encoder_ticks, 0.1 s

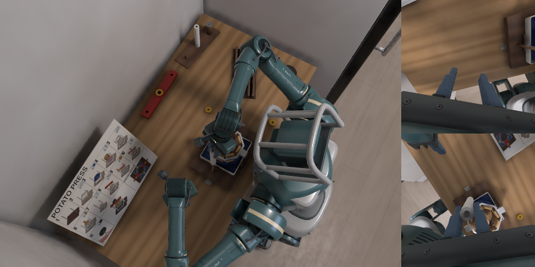R joints 120 9 -76 104 -64 86 -148, 287 85 309, 9 24 -97, 94 -35 0, 21. L joints 116 71 -91 130 -67 103 30, 311 272 213, -1 0 -100, -51 -86 0, 43. Torso joints 339. Base. Camera 97 436 1607, 19 -28 -94, -87 -50 -3
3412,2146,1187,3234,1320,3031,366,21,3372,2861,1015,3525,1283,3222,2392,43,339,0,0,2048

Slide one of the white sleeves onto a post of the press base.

3374,2152,1146,3289,1270,2982,390,15,3371,2861,1015,3525,1282,3221,2391,43,340,0,0,2048
